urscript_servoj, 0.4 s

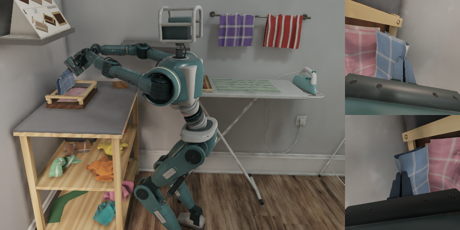R joints 101 15 -107 39 -77 40 97, 787 -146 172, 73 23 -64, -61 -19 -77, 2. L joints 98 -13 -97 26 57 -67 -25, 741 12 171, 73 23 -64, 61 20 77, 2. Torso joints 294. Base. Camera -397 1448 660, 27 -88 -39, -95 -31 3
servoj([1.7640, 0.2578, -1.8742, 0.6735, -1.3502, 0.6920, 1.7003]) # right
rq_move(251) # right
servoj([1.7031, -0.2315, -1.6905, 0.4589, 0.9939, -1.1750, -0.4327]) # left
rq_move(251) # left
set_torso([0.294])
set_base([0.000, 0.000, 0.0000])

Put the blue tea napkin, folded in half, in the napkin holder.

servoj([1.7388, 0.2519, -1.8742, 0.6632, -1.3581, 0.6502, 1.6997]) # right
rq_move(255) # right
servoj([1.6808, -0.2276, -1.7118, 0.4676, 0.9614, -1.1485, -0.4010]) # left
rq_move(255) # left
